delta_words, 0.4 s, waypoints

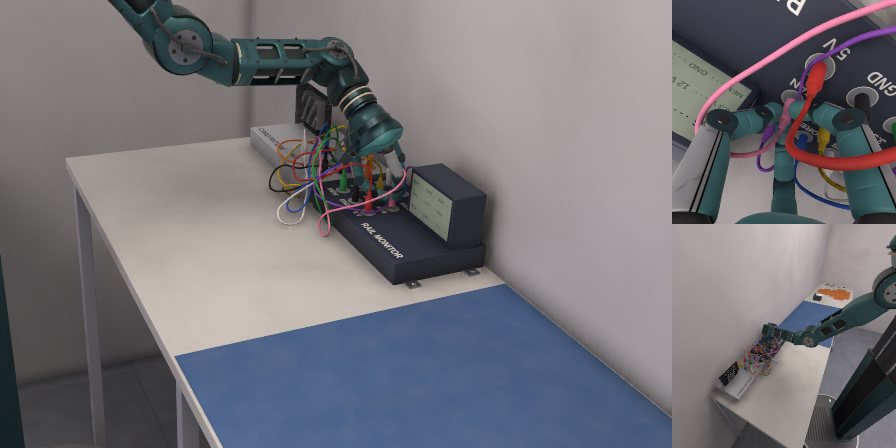R 136 608 1339, 39 92 1, -41 17 90, 6, tips 0 -10 151, 12 7 151, -9 5 151. Base. Camera 677, 3 45 89, 100 -6 0

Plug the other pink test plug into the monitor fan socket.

R right 1 down 16 near 1 tipaway 0 open 10t500522486i473484480m527484479 B500500500
